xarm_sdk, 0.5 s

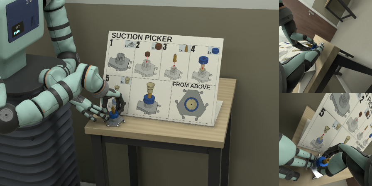R 407 -3 38, 0 1 -100, 50 86 1, 27, tips 13 20 104, 20 59 105, 6 60 105. L 305 6 -15, 10 24 -97, -99 -2 -11, 25, tips 47 -87 63, 23 -121 81, 4 -129 85. Base. Camera 1040 -1273 827, -34 82 -45, 93 36 -5
right.set_servo_cartesian([406.7, -3.0, 37.9, 179.7, -0.1, 149.7])
right.set_gripper_position(285)
right.move_thumb(13.0, 19.9, 104.3)
right.move_index(20.2, 59.3, 105.3)
right.move_middle(5.7, 59.7, 105.0)
left.set_servo_cartesian([304.6, 5.9, -14.8, -173.4, 13.5, -87.6])
left.set_gripper_position(267)
left.move_thumb(46.6, -86.9, 62.7)
left.move_index(22.7, -120.9, 80.8)
left.move_middle(3.9, -128.9, 85.5)
base.move(0.0, 0.0, 0.0)

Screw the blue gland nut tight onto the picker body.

right.set_servo_cartesian([408.0, -3.3, 36.8, 179.7, -0.1, 148.5])
right.set_gripper_position(126)
right.move_thumb(15.0, 39.9, 98.3)
right.move_index(19.2, 48.3, 102.3)
right.move_middle(5.1, 49.7, 101.2)
left.set_servo_cartesian([301.4, 9.4, -32.1, -180.0, 14.7, -89.1])
left.set_gripper_position(109)
left.move_index(28.4, -91.9, 100.8)
left.move_middle(6.0, -114.9, 99.4)
base.move(0.0, -0.1, 0.0)
